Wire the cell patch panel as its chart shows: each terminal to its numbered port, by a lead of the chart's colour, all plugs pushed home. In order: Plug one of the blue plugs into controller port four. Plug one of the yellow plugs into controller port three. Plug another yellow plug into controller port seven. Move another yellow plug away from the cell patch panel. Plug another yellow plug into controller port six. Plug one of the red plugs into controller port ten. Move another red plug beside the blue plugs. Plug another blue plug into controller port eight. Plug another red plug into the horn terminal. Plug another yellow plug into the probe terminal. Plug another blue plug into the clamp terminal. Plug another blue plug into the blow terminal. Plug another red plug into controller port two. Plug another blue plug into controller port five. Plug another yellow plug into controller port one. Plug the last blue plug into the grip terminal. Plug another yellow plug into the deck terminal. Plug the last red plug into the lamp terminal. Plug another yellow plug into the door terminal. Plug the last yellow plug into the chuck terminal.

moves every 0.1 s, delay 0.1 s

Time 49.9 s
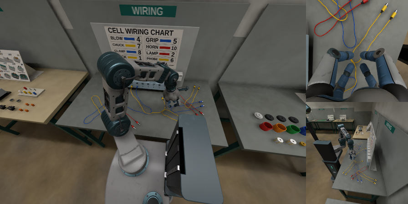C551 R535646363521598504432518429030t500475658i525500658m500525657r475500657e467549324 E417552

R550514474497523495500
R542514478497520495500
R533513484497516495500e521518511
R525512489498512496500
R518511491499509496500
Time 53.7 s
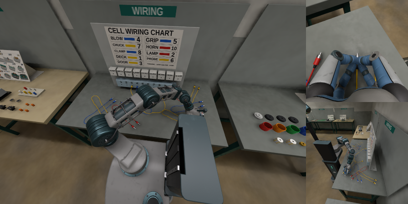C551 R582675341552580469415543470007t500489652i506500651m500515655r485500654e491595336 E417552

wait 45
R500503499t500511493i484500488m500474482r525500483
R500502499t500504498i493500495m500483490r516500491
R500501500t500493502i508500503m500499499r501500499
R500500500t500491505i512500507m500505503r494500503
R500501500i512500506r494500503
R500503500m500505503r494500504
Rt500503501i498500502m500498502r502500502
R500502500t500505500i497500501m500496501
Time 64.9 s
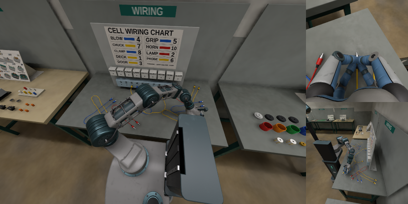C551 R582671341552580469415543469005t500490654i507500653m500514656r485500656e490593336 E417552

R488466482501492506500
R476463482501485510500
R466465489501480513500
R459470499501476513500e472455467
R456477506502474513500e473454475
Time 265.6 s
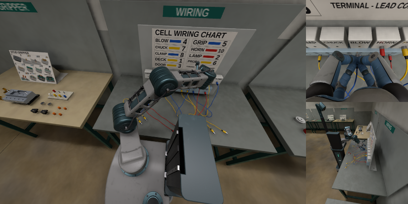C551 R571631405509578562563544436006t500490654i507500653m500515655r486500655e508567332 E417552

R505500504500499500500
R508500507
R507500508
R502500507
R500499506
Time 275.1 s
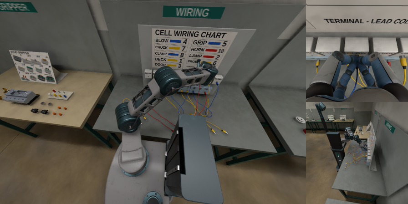C551 R574630412508578562563544436006t500490654i507500653m500515655r485500655e512569335 E417552

Rt500491504i512500504m500504502r496500502
Rt500491503i513500504m500506502r494500502
Rt500493502m500506502r494500502
R500499499t500494501i508500502m500507502r491500502
R499493495t500495501m500504501
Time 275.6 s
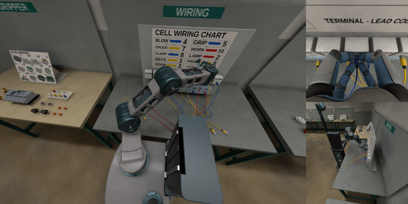C551 R574630411508578562563544436020t500481657i519500657m500520657r481500657e512569335 E417552

R496488491t500494501i506500501m500503500r496500500
R486488488498498498500t500497500i503500500r500500499e486493494
R473491487495495496500t500499500e473490494
R458492484491489493500t500501500e461486493
R451493480487484490500t500506500i494500500m500495500r506500500
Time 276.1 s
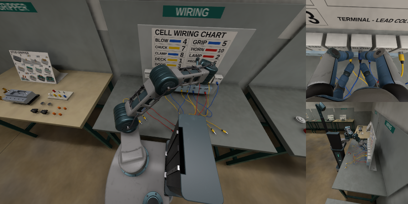C551 R568625407508580560566541437030t500475657i525500657m500524658r475500657e506565333 E417552

R452494479484479488500t500511500i490500500r510500500
R456496479482475487500t500505500i495500500m500495500r505500500
R461500480481472488500t500505500i495500500m500495500r505500500
R464501480482470488500t500501500i499500500m500499500r501500500
R466502481483468489500t500507497i490500496m500491496r510500496
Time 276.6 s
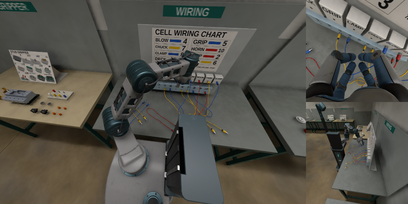C551 R545623396507592540592510461016t500483658i517500657m500519658r483500657e485558329 E417552

R468503481483466491500t500501500i498500500m500497500r502500500e477504497
R472505481484465492500t500506497i491500495m500490495r509500495
R474507481486464493500t500511494i484500491m500483491r516500491
R476507481488462495500t500498501i502500501m500502501r497500501
R478508482489462496500i504500503r496500503
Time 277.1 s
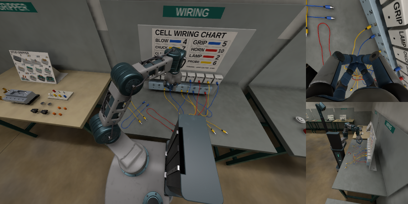C551 R529626385505598518597491521003t500489655i510500655m500511655r490500655e472560326 E417552

R480509482491462496500m500503502
R481509482493461497500
R483510482494461497500
R485511483494461497500
R485511483495461497500
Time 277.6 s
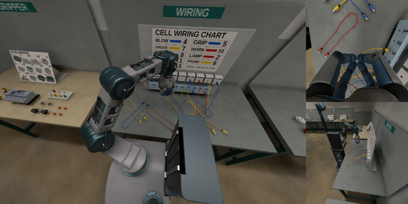C551 R519630376504600507560492580010t500486657i514500658m500515657r486500658e465560321 E417552

R487511483496461498500
R490512483497461498500
R491513483496461497500e489492490
R492513483496461496500e489490492
R493514484496461496500e490490494
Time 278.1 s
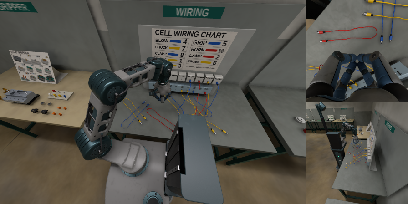C551 R513637367505600503493497600010t500485657i514500658m500515657r486500658e459557315 E417552

R495515484494462496500
R498516484493462495500
R500517484492461495500
R502519484490462496500
R506521484488462496500e500501508
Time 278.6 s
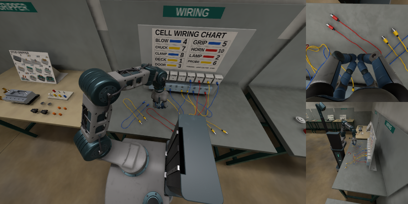C551 R511645358511599499431509572010t500485657i514500658m500515657r486500658e455555312 E417552

R509523485486463496500e502504512
R516525485484464497500
R521527486484466497500
R526527488486473498500
R528525491489481499500
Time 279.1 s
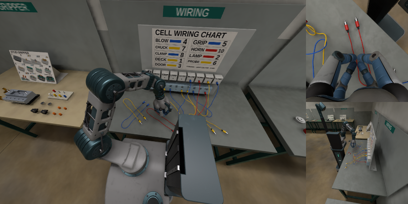C551 R518657349522596485403523511010t500485657i514500658m500514657r486500658e458559318 E417552

R524519494493488499500
R518513497496494499500
R509506499
hold
R500500500
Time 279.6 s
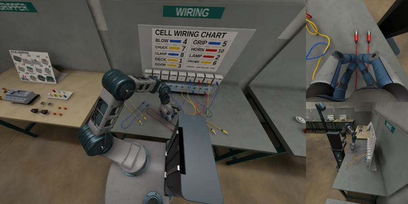C551 R529666346526594478404524488010t500485657i514500658m500514657r486500658e465564325 E417552

hold
hold
R504498497498499498500
R510496492496499495500
R516497488493500492500
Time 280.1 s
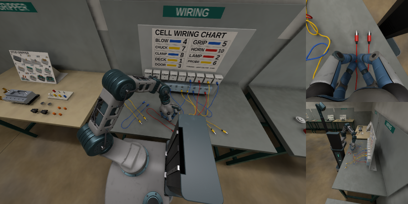C551 R529665346527593477404525488010t500485657i514500658m500514657r486500658e465565325 E417552

R520501484492501491500
R522506483492501490500
R521510484492500490500t500494500i506500500m500506500r494500500
R517514487493500491500t500492500i508500500m500508500r492500500
R512517490494500493500t500495500i505500500m500505500r495500500
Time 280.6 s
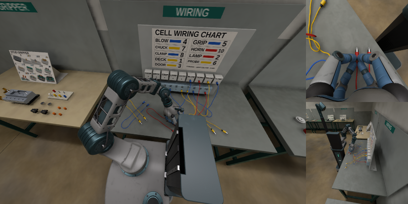C551 R539667338541585466409538484012t500484657i515500658m500516657r485500658e468569330 E417552

R507517495t500495500i506500500m500506500r494500500
R502515499t500501500i499500499m500499500r501500499
R500511500i499500500r501500500
R499509499i498500500m500498500r502500500
R500505500
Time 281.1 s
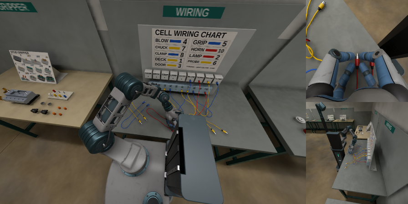C551 R543675335546580461411542482023t500479657i521500657m500521657r479500657e471575334 E417552

hold
hold
Rt500505500i495500500m500495500
R500501500
Rt500505500i495500500m500495500
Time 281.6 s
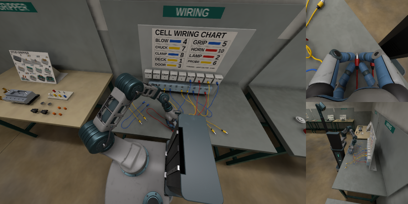C551 R543676335546580461411542482019t500481657i519500658m500519657r480500657e472575334 E417552

Rt500501500i499500500m500499500r502500500
Rt500505497i491500495m500490495r511500495
R500502500t500512493i480500488m500479488r523500488
Rt500519488i471500480m500468479r533500479
Rt500517489i474500481m500468477r534500477
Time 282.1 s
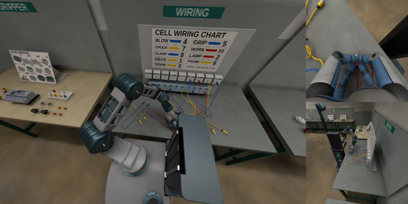C551 R543676335546580461411542482007t500489655i509500654m500516657r481500657e472575334 E417552

hold
Rm500469478r532500478
hold
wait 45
R500496500
R500491500500499500500
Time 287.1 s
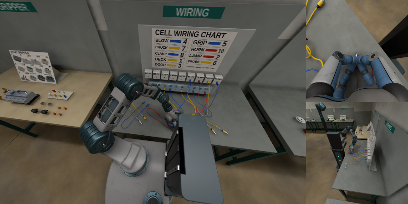C551 R543676335546580461411542482004t500490654i508500653m500514656r483500657e472576334 E417552

R500483501e493493492
R500476501501501500500
R499470502507507500500
R498466505514513501500
R495468509521520501500
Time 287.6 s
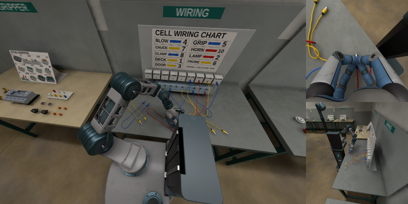C551 R543667335545582463411543486004t500490654i508500653m500514656r483500657e469571330 E417552

R493472512525526502500r532500478
R492477515525531503500
R491481517524533504500
R490485518522535505500
R490487518520536506500
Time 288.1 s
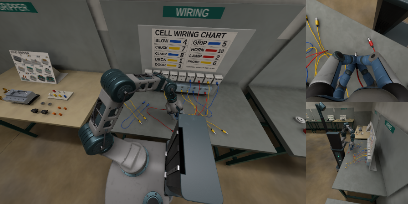C551 R538653343529594482417534544004t500490654i508500653m500514656r483500656e466561320 E417552

R490489519517538506500
R489491521515539506500r530500479
R488493522512539506500
R489494522510540506500
R489495522509540505500
